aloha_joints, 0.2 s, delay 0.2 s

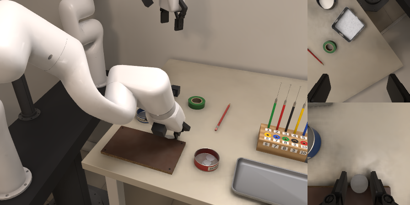R joints 121 -23 -104 131 8 32 -74, 520 -133 35, 7 48 -87, 99 -14 0, 39. L joints 19 -8 2 100 1 87 -117, 463 164 270, 0 -1 -100, -66 75 -1, 89. Camera 636 -772 566, -21 81 -55, 97 24 -1
[0.339, -0.134, 0.041, 1.751, 0.017, 1.521, -2.044, 1.00, 2.112, -0.404, -1.809, 2.281, 0.139, 0.565, -1.294, 0.44]

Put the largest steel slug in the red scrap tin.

[0.339, -0.134, 0.041, 1.751, 0.018, 1.521, -2.044, 1.00, 2.128, -0.415, -1.828, 2.287, 0.130, 0.547, -1.293, 0.44]
